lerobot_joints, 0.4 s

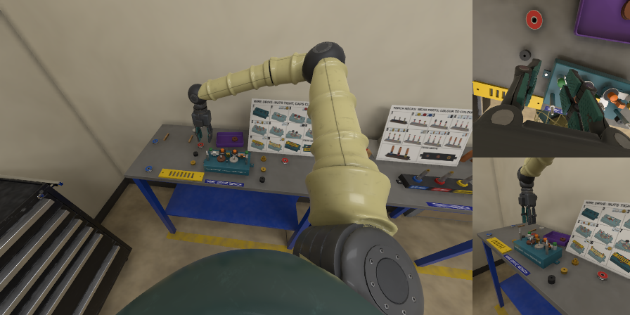R joints 115 46 51 95 -73 -69 -99, 797 -320 144, 0 0 -100, -67 -74 0, 43. Torso joints 701. Base. Head -35 45. Camera 117 -47 702, 58 -41 -71, -57 -82 0
{"j1.pos": 115.1, "j2.pos": 46.3, "j3.pos": 50.5, "j4.pos": 94.5, "j5.pos": -73.5, "j6.pos": -68.6, "j7.pos": -98.6, "grip.pos": 39, "t1.pos": 701.0, "forward.pos": 0.0, "left.pos": 0.0, "turn_left.pos": 0.0, "pan.pos": -35.0, "tilt.pos": 45.0}

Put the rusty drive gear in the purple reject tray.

{"j1.pos": 120.5, "j2.pos": 54.1, "j3.pos": 48.2, "j4.pos": 108.2, "j5.pos": -77.3, "j6.pos": -70.0, "j7.pos": -92.5, "grip.pos": 10, "t1.pos": 701.5, "forward.pos": 0.0, "left.pos": 0.0, "turn_left.pos": 0.0, "pan.pos": -35.0, "tilt.pos": 45.0}
